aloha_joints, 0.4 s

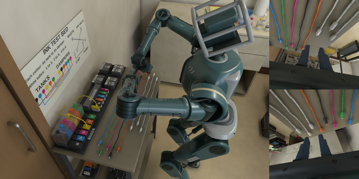R joints 107 24 -121 107 98 -96 -3, 391 -195 83, -10 -54 -84, 98 -18 0, 25. L joints 105 26 -119 109 95 -98 -1, 383 198 80, -9 54 -84, -99 -17 0, 25. Torso joints 360. Base. Camera 142 836 986, 22 -67 -71, -96 -28 -3
[1.827, 0.456, -2.070, 1.911, 1.658, -1.717, -0.026, 0.23, 1.873, 0.419, -2.118, 1.869, 1.705, -1.675, -0.050, 0.23, 0.360, 0.000, 0.000, 0.000]

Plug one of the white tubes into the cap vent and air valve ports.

[1.768, 0.294, -2.146, 1.894, 1.595, -1.797, -0.013, 0.22, 1.830, 0.336, -2.219, 1.930, 1.586, -1.731, -0.049, 0.23, 0.360, 0.000, 0.000, 0.000]
